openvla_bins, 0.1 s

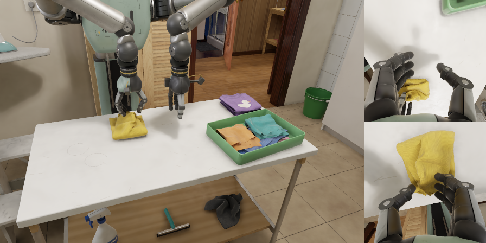R -202 -47 1039, -3 87 50, -99 5 -15, 40, tips 0 -30 145, 23 28 147, 0 28 147, -23 28 147. L -15 -43 1004, -4 86 51, 19 51 -84, 48, tips 0 34 145, 23 -33 147, 0 -33 147, -23 -32 147. Base. Camera 1374, 3 -86 -51

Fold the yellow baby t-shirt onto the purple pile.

128 132 131 128 128 128 76 128 128 128 128 128 128 128 128 128 128 128 128 128 128 128 128 128 128 99 128 128 128 128 128 128 128 128 128 128 128 128 128 128 128
